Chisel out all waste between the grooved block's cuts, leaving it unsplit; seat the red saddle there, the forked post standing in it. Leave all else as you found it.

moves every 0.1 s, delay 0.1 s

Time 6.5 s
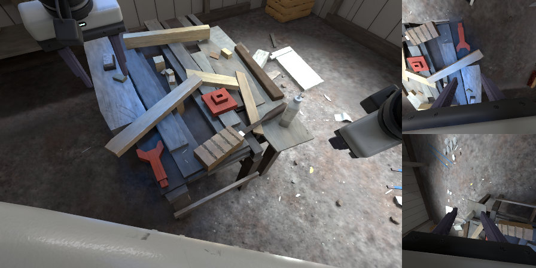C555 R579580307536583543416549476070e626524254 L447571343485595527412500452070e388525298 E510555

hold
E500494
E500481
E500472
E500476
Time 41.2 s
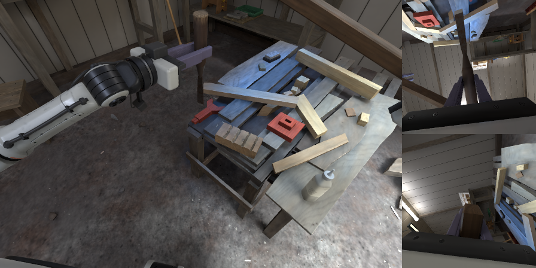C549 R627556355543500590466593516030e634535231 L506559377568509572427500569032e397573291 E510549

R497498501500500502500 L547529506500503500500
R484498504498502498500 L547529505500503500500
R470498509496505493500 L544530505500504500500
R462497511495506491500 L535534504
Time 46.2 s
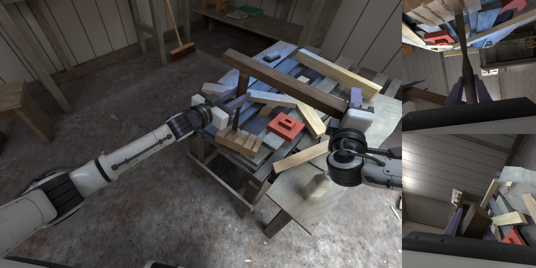C549 R609582361551500586507600496036e622543259 L537597383574509566433500574032e428590290 E510549

R500332500526500549500e512453475
R499381498520499536500e503468488
R499458498508499514500
R502553501492500486500
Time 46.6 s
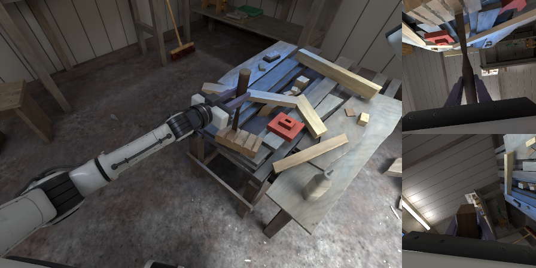C548 R610521361550501587451583527033e628524249 L537597383574509566433500575032e428590291 E510549

R499629503478500462500e496536514
R500667502473500452500e485547529
R498662500474499453500e473552540
R498565498490499482500e488524516
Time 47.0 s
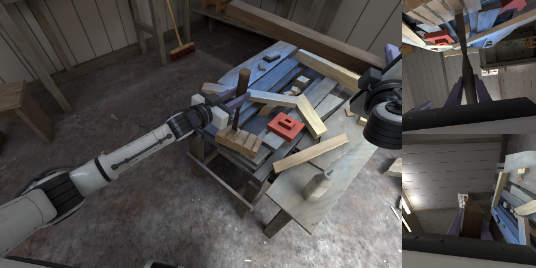C549 R610564362551501586492600503030e625536254 L537597383574510566433500574032e428590291 E510549

R499436498509500520500e514476481
R502350500522501542500e522450466
R501330500526500550500e514449472
R499368498522499540500e505465485 L500502500500500500500
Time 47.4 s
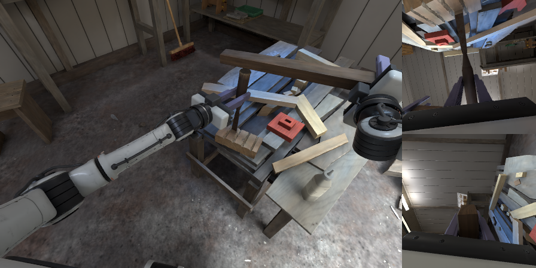C549 R610553362551501586481598511038e627533252 L537597383574509566433500575032e428590291 E510549

R498440497510499519500e501485495
R501536501495500492500e500511502
R500618504481500467500e498531510
R500663503474500453500e488545525 Le500501500
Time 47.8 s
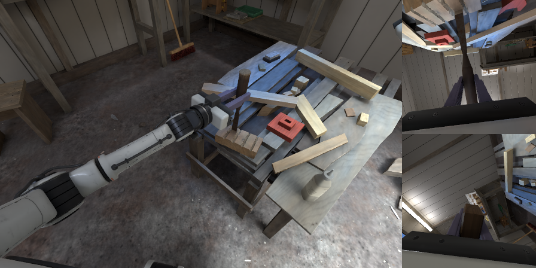C548 R610525361550501587454585525030e628526248 L537597383574509566433500575032e428590291 E510549

R499669500473500450500e475553539
R497589498485499474500
R498461498505499514500
R502364500520500540500e523454466 Le500500500
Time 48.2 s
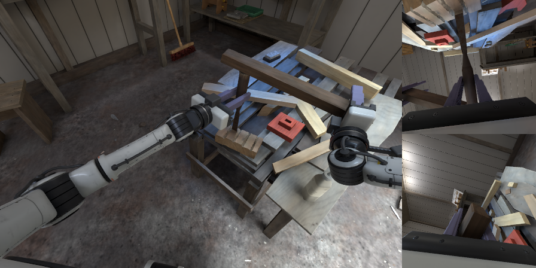C549 R609584362550499586511599495038e621544259 L537597383574509566433500575032e428590290 E510549

R501332500525500549500e516448471
R499356499523499543500e506459483
R499425497513499524500
R501516500499500499500
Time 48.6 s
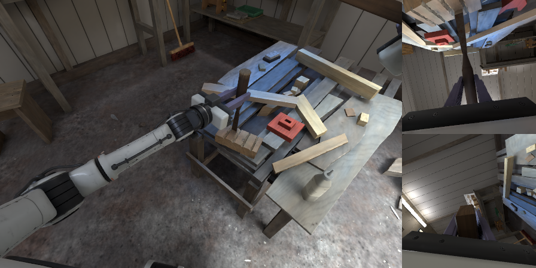C549 R610529362550500586459588524038e628525248 L537597383574509566433500575032e428590291 E510549

R501603503484501472500e499528508
R499657503474500454500e490542523 Le499502501
R499669501472499450500e478551536
R498612498482499467500e479538529
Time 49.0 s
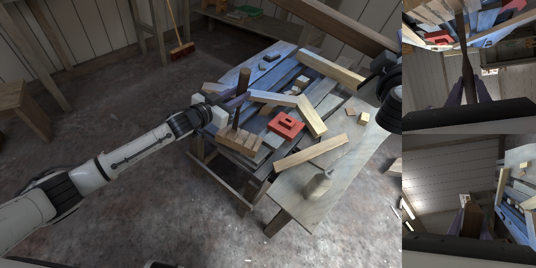C549 R610556362551502586484599507029e626533252 L537596383574509566433500575032e428590291 E510549

R498487498502499507500e503495495
R500412499512500528500e518467476
R499455500505500512500
R499526501495499493500
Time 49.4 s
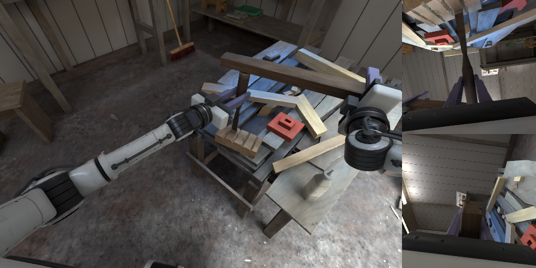C549 R610570362550499586497600503031e625537254 L537597383574509566433500575032e428590291 E510549

R500536500495500491500
R500509500499500497500
hold
hold
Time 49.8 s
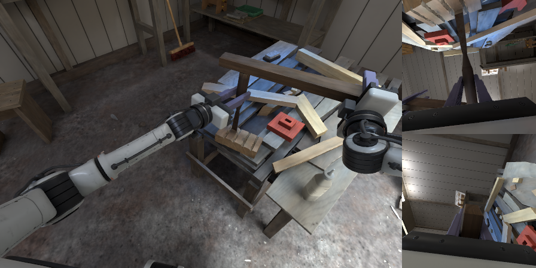C548 R610572362550500587500600500030e624539256 L537596383574509566433500575032e428590291 E510549

R501451501508500514500e507484489
R501402501516500529500e512469478 L500502500
R500378500520499537500e510464479
R499390500519499536500e505469486
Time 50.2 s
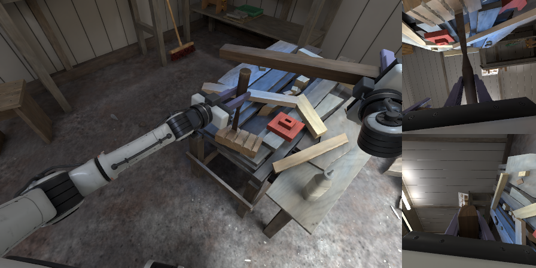C549 R610552362550500587482598511036e627533251 L537597383574509566433500575032e428590291 E510549

R500427500513499525500
R500478500505500510500
R502562501491501484500 L500502501
R500635502478500461500e496536515
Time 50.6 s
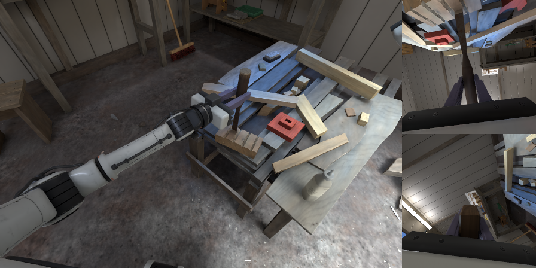C549 R610521362549500587451583527031e628524248 L537596383574509566433500575032e428590291 E510549

R499672501471499451500e485548528
R499649499476499455500e475550536
R498539498494499490500e493512510
R500417499511500525500e517468477
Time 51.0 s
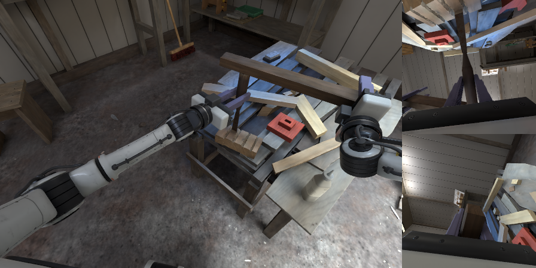C548 R610582362549499587509599496036e622544258 L537597383574509566433500575032e428590291 E510549

R501341500523501544500e522449465
R500333500526500547500e512453475
R498380498520499533500e502468490
R498457498
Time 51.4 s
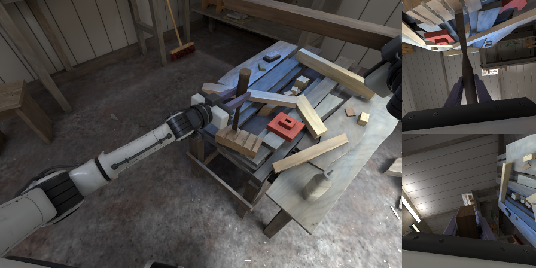C549 R610531362549500587461589523039e628527249 L537597383574509566433500575032e428590291 E510549

R502554502492500487500
R500630503478500463500e498535511
R500668502472500451500e487546526
R499663499474500452500e474552539
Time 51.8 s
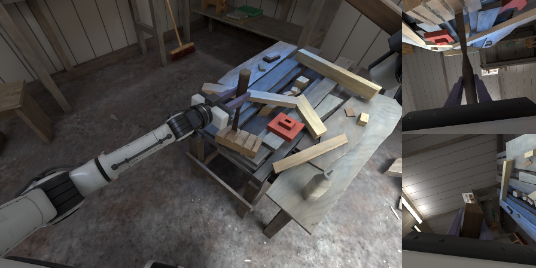C548 R610536362549500587465592519030e628531250 L537597383574509566433500575032e428590291 E510549

R498566498490500482500e488522517
R499437498508500519500e515476480
R501350500521500542500e523449465 Le501501500
R501331500526499549500e513449473
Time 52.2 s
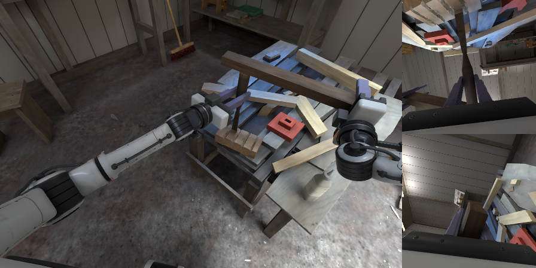C549 R610570362549499587498600502031e625539255 L537597383574509566433500575032e428590291 E510549

R499368499522499539500e504463486
R498440497510499520500e500485496
R501535501495500493500e501512501
R500618503481500466500e499532509
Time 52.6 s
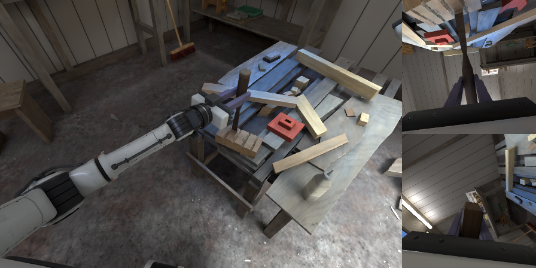C548 R610518361549500587450582528030e628524248 L537597383574509566433500575032e428590291 E510549

R500663502474500452500e488544525
R500668500473500451500e476552538
R498589498e483530524
R499461498505500513500e509484488
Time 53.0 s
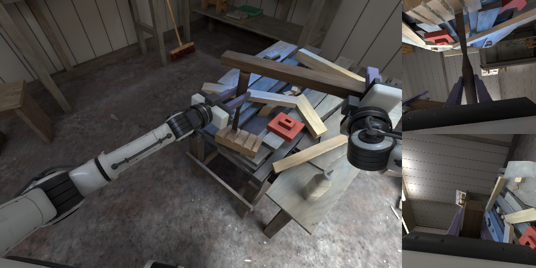C549 R610578362549499587508600497034e623541257 L537597383574509566433500575032e428590291 E510549

R500363500520500539500e523454467 Le499501501
R500331500525499549500e517450468
R499355499523499543500e506460483
R498425498513499524500e501479494
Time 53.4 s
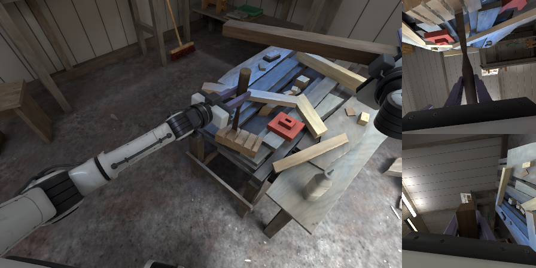C549 R610538362549499587468593519038e628529249 L537596383574509566433500575032e428590291 E510549

R501516501499500498500e501503499
R501602503484500471500e500528506
R500656502474500454500e491544521 Le499501501
R500670500472500451500e479551536
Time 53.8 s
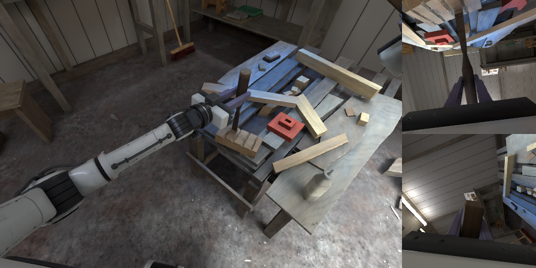C548 R610537362549500587467593518030e628528249 L537596383574509566433500575032e428590291 E510549

R498612498482500467500e479537530
R499487498502500506500e504495494
R500411499512500526500e519469474
R499455500504499511500e509483487
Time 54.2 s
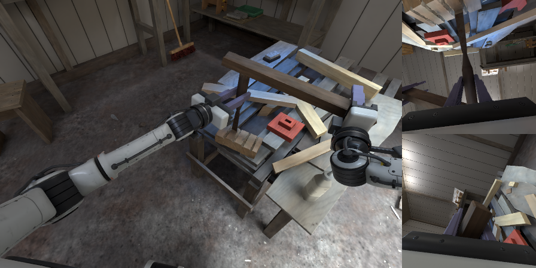C549 R610578362549499587505600499033e623542257 L537597383574509566433500575032e428590291 E510549

R499526501494499493500e496505506
R501535500494500491500
R499509500
hold
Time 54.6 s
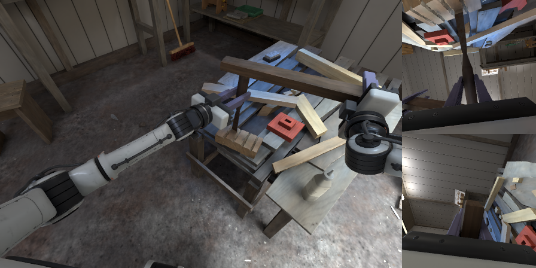C549 R610572362549500587501600500030e625539255 L537597383574509566433500575032e428590291 E510549

hold
R500494500500500501500
R501463499505502510500
R503423498512504523500e510477486 L500502500
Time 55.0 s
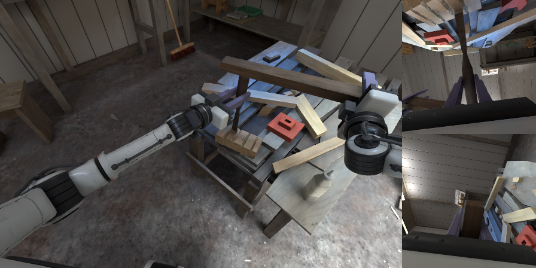C548 R610573362549500587500600500030e625539255 L537597383574509566433500575032e428590291 E510549

R509376495521503540500e513463474
R511367493523501542500e511463474
R501472498505499511500e502493494
R492602506483500473500e493527520
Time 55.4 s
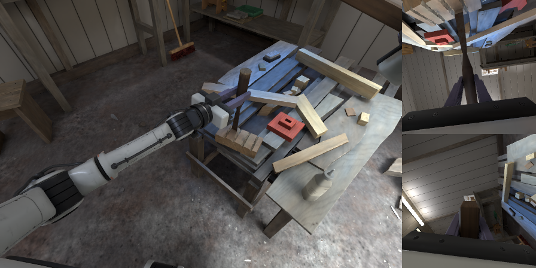C549 R612533360552500585465591522033e629526247 L537596383574509566433500575032e428590291 E510549

R493673507472500452500e482550536
R494654501475499453500e475549539
R498530498496499491500e495511507
R500405498515499529500e518468473 Le500500499
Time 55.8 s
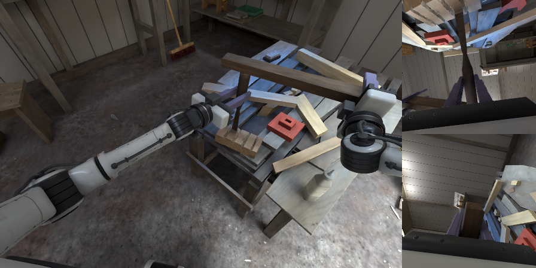C549 R611578361552499585508600496034e622541259 L537596383574510566433500575032e428590291 E510549

R506336496525500547500e523448460
R508351493524499545500e514458468
R501469498506499511500e502493494
R492602506484500472500e492529521
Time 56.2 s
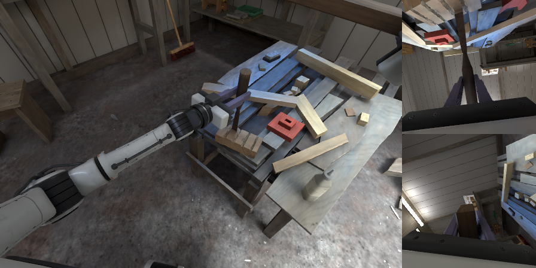C548 R613527360551501586458587524036e629526246 L537596383574509566433500575032e428590291 E510549

R493672507472500452500e481550537
R494654501474500453500e475550539
R498529498495500490500e495508508
R500405498515500529500e518467475
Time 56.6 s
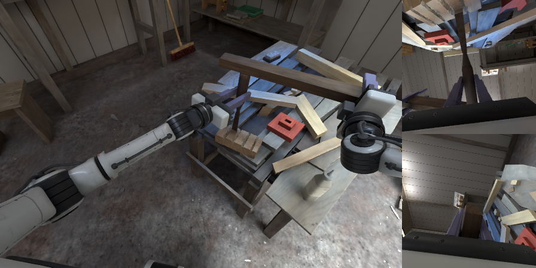C549 R611579361552499585508600496034e622542258 L537597383574510566433500574032e428590291 E510549

R506337496525500547500e522448461
R509352493524499545500e514459468
R500468498506499511500e502493494
R492601506484500472500e491527522
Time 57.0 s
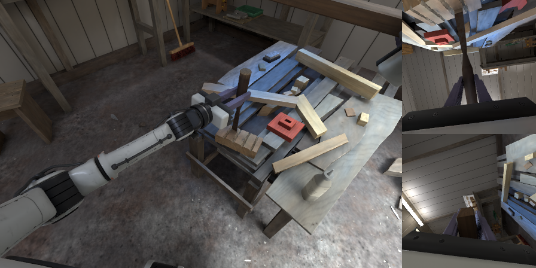C548 R613527360551501586458587524037e629526246 L537596383574509566433500575032e428590291 E510549

R493672507473500452500e480549539
R494655501474499453500e474551540
R498530498495500490500e495512507
R500404497515500528500e518468474
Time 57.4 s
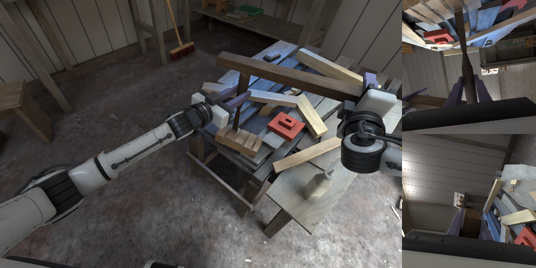C549 R611573361552501585501600498030e622541258 L537596383574508566433500575032e428589291 E510549

R506338496525500546500e522449462
R509351494524499545500e514457468
R501469498506499511500e504492491
R492601505484500472500e493528519
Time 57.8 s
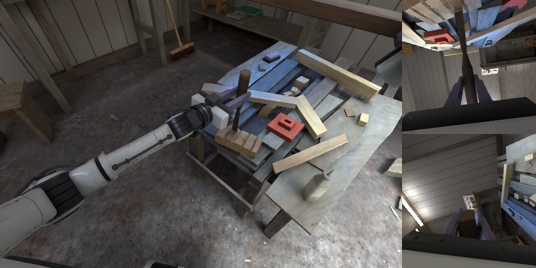C548 R613527360552501586458588524038e629526247 L537596383574508566434500575032e428590291 E510549

R493671507473500452500e480549539
R494654502475499453500e474551540
R498531498495500490500e495512507
R498423498511499524500e516472478
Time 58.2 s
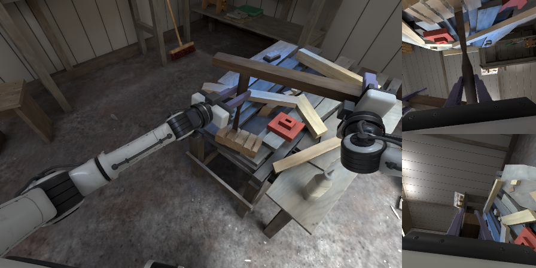C549 R610578361552499585508600497034e622542259 L537596383574508567433500574032e428590291 E510549

R497445499507499514500e510479486
R497529501495500492500e495509508
R499549501492500488500
R499520500
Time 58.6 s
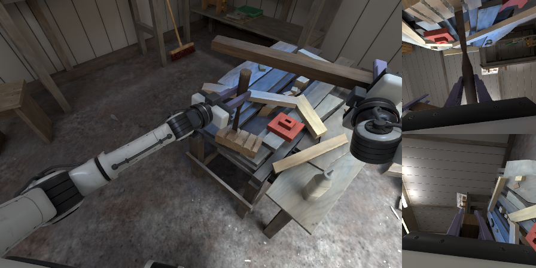C548 R610568361552500586497600502030e625538256 L537596383574508566433500575032e428590291 E510549

hold
hold
hold
R491491505499501499500
